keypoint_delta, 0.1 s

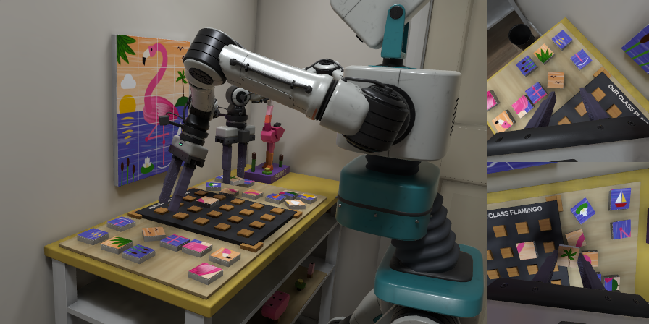R -10 376 1316, 0 100 0, 70 0 72, 49. L -170 374 1051, -30 94 -16, -49 0 87, 62. Base. Camera 455, 1 24 97, 100 -6 0

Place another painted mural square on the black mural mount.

R477504478510501497488501503 L493509469492495504478494496
